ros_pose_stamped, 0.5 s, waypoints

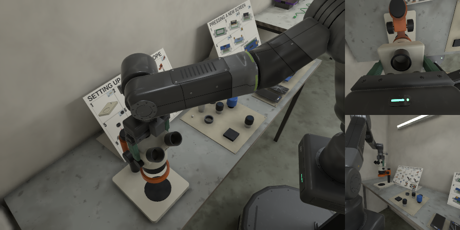R 638 241 1064, 0 -1 -100, -40 -91 1, 96. Base. Camera 443 575 1564, 25 -65 -72, -94 -33 -3
pose: {position: {x: 0.6378, y: 0.2412, z: 1.0640}, orientation: {x: 0.978, y: -0.207, z: 0.001, w: 0.004}}
gripper: {position: 0.0960}
base: {forward: 0.0000, left: 0.0000, turn_left: 0.000}

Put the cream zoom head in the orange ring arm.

pose: {position: {x: 0.6366, y: 0.2411, z: 1.0508}, orientation: {x: 0.978, y: -0.207, z: 0.000, w: -0.001}}
gripper: {position: 0.0859}
base: {forward: 0.0001, left: 0.0001, turn_left: 0.000}
